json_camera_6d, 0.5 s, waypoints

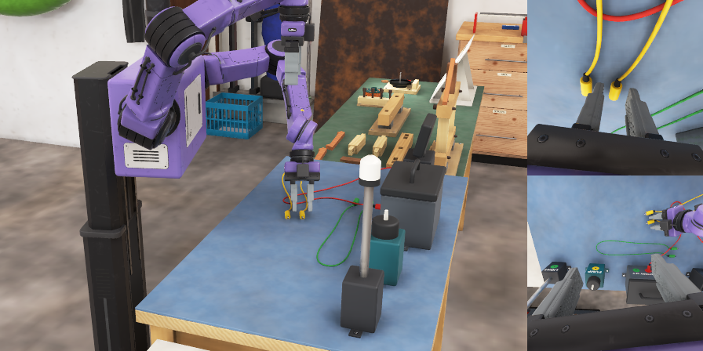R 67 -230 1529, 0 93 36, 11 -36 93, 94. L 105 86 1825, 0 100 -9, 100 0 0, 31. Base. Camera 1610, 0 -93 -36
{"right": {"position": [0.067, -0.230, 1.529], "rotation": [-0.994, -0.040, 0.103, 0.110, -0.356, 0.928], "gripper": 0.094}, "left": {"position": [0.105, 0.086, 1.825], "rotation": [0.002, 0.088, 0.996, 1.000, 0.001, -0.002], "gripper": 0.031}, "base": [0.000, 0.000, 0.000]}

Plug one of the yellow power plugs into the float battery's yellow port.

{"right": {"position": [0.067, -0.231, 1.529], "rotation": [-0.994, -0.040, 0.103, 0.110, -0.356, 0.928], "gripper": 0.094}, "left": {"position": [0.105, 0.095, 1.828], "rotation": [-0.006, 0.089, 0.996, 1.000, -0.001, 0.006], "gripper": 0.031}, "base": [0.000, 0.000, -0.001]}
